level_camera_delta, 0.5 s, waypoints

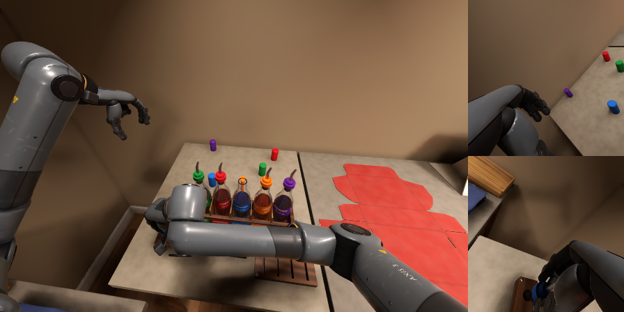R -205 512 260, -5 100 2, -88 -6 48, 26, tips 16 23 124, 25 64 125, 6 66 125, -13 41 57. L -290 281 448, 2 100 6, -37 7 -93, 64, tips 16 -6 123, 27 -87 125, 6 -87 125, -13 -40 66. Base. Head 8 41. Camera 600, 0 66 75, 100 0 0

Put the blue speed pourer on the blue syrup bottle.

R590420500500498499486t501516497i499493498m500494498r500500500 L500500500t500500500i500500500m500500500r500500500 B500500499 E501500
